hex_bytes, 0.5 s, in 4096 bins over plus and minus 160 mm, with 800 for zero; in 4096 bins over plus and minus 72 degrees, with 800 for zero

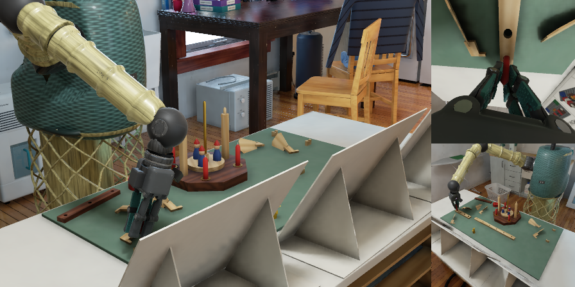R -179 628 1203, -30 94 -18, 51 0 -86, 13. Base. Camera 702, -1 34 94, 100 2 0

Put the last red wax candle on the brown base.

7A27BA6E0800800800FFF800800800
